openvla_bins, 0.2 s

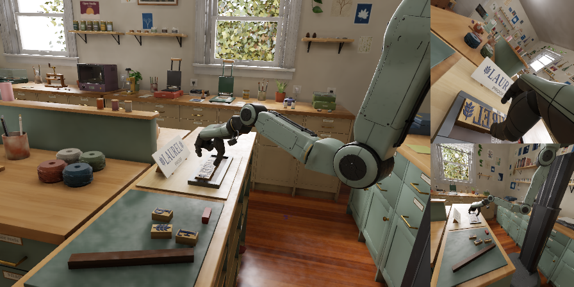R -27 52 1014, -15 79 59, -83 -42 36, 33, tips 20 20 149, 19 92 151, 8 52 89, -13 48 79. Base. Camera 1305, 4 -95 -31

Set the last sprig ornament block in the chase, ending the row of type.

121 135 93 119 142 150 73 128 128 128 128 128 128 128 128 128 128 128 128 128 128 128
